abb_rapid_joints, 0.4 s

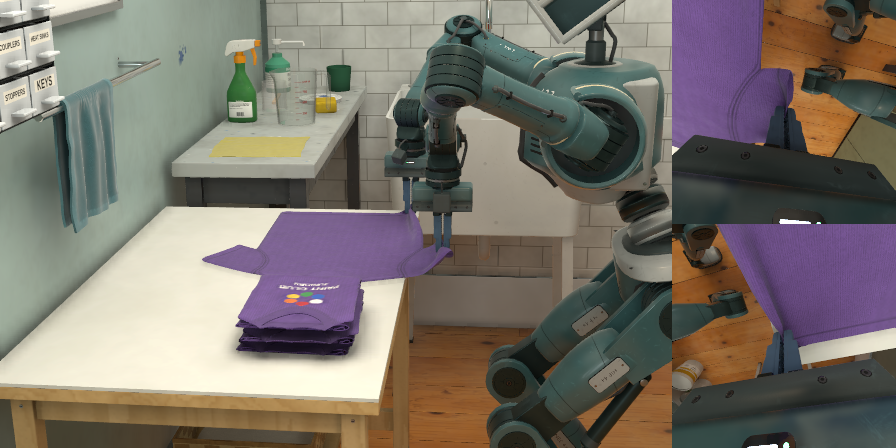R joints 116 38 -126 118 -81 64 -18, 389 -156 787, 1 0 -100, 100 -1 1, 3. L joints 122 33 -128 133 -81 59 -2, 310 128 794, -1 1 -100, -100 1 1, 4. Torso joints 249. Base. Camera 249 2001 1406, 13 -95 -29, -99 -13 -2
T_ROB_R: MoveAbsJ [115.9,37.9,-126.3,118.4,-80.6,63.8,-17.8], vmax, fine, tool0;
T_ROB_R: g_MoveTo 3.0;
T_ROB_L: MoveAbsJ [122.2,32.6,-128.4,132.7,-81.0,58.8,-2.5], vmax, fine, tool0;
T_ROB_L: g_MoveTo 3.5;
Set_torso [249.0];
Set_base [0.0,0.0,0.0];

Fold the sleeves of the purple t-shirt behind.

T_ROB_R: MoveAbsJ [115.9,37.9,-126.0,118.0,-79.8,64.1,-18.4], vmax, fine, tool0;
T_ROB_R: g_MoveTo 2.0;
T_ROB_L: MoveAbsJ [122.3,33.1,-127.9,132.3,-79.6,59.2,-3.8], vmax, fine, tool0;
T_ROB_L: g_MoveTo 3.7;
Set_base [-0.2,0.2,0.0];
